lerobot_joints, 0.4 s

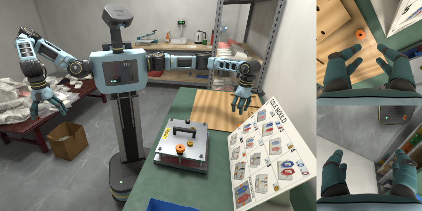R joints 25 132 -22 135 -56 71 112, 302 -360 197, 0 0 -100, 0 100 0, 112, tips 19 -66 131, 19 66 131, -19 66 131, -19 -66 131. L joints 83 77 -75 66 -94 98 -72, 452 577 145, 0 -2 -100, 47 -88 1, 33, tips 19 25 131, 19 -25 131, -19 -25 131, -19 25 131. Torso joints 685. Base. Camera 1104 -11 603, -86 20 -48, 24 97 -3
{"right_j1.pos": 24.6, "right_j2.pos": 132.1, "right_j3.pos": -21.7, "right_j4.pos": 134.9, "right_j5.pos": -55.9, "right_j6.pos": 70.6, "right_j7.pos": 111.8, "right_grip.pos": 100, "right_thumb_x.pos": 18.6, "right_thumb_y.pos": -65.8, "right_thumb_z.pos": 131.2, "right_index_x.pos": 18.6, "right_index_y.pos": 65.7, "right_index_z.pos": 131.2, "right_middle_x.pos": -18.6, "right_middle_y.pos": 65.7, "right_middle_z.pos": 131.2, "right_ring_x.pos": -18.6, "right_ring_y.pos": -65.7, "right_ring_z.pos": 131.2, "left_j1.pos": 83.5, "left_j2.pos": 76.7, "left_j3.pos": -75.0, "left_j4.pos": 66.4, "left_j5.pos": -93.9, "left_j6.pos": 97.6, "left_j7.pos": -72.5, "left_grip.pos": 30, "left_thumb_x.pos": 18.5, "left_thumb_y.pos": 24.7, "left_thumb_z.pos": 131.3, "left_index_x.pos": 18.6, "left_index_y.pos": -24.8, "left_index_z.pos": 130.8, "left_middle_x.pos": -18.6, "left_middle_y.pos": -24.7, "left_middle_z.pos": 131.4, "left_ring_x.pos": -18.6, "left_ring_y.pos": 25.0, "left_ring_z.pos": 131.0, "t1.pos": 684.9, "forward.pos": 0.0, "left.pos": 0.0, "turn_left.pos": 0.0}

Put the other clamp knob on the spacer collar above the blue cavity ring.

{"right_j1.pos": 24.7, "right_j2.pos": 132.1, "right_j3.pos": -21.7, "right_j4.pos": 135.0, "right_j5.pos": -55.8, "right_j6.pos": 70.6, "right_j7.pos": 111.8, "right_grip.pos": 100, "right_thumb_x.pos": 18.6, "right_thumb_y.pos": -65.8, "right_thumb_z.pos": 131.2, "right_index_x.pos": 18.6, "right_index_y.pos": 65.7, "right_index_z.pos": 131.2, "right_middle_x.pos": -18.6, "right_middle_y.pos": 65.7, "right_middle_z.pos": 131.2, "right_ring_x.pos": -18.6, "right_ring_y.pos": -65.7, "right_ring_z.pos": 131.2, "left_j1.pos": 73.9, "left_j2.pos": 73.1, "left_j3.pos": -77.4, "left_j4.pos": 54.3, "left_j5.pos": -92.0, "left_j6.pos": 84.8, "left_j7.pos": -73.1, "left_grip.pos": 30, "left_thumb_x.pos": 18.6, "left_thumb_y.pos": 24.7, "left_thumb_z.pos": 131.3, "left_index_x.pos": 18.6, "left_index_y.pos": -24.8, "left_index_z.pos": 130.7, "left_middle_x.pos": -18.6, "left_middle_y.pos": -24.6, "left_middle_z.pos": 131.5, "left_ring_x.pos": -18.6, "left_ring_y.pos": 24.9, "left_ring_z.pos": 131.1, "t1.pos": 685.0, "forward.pos": 0.0, "left.pos": 0.0, "turn_left.pos": 0.0}
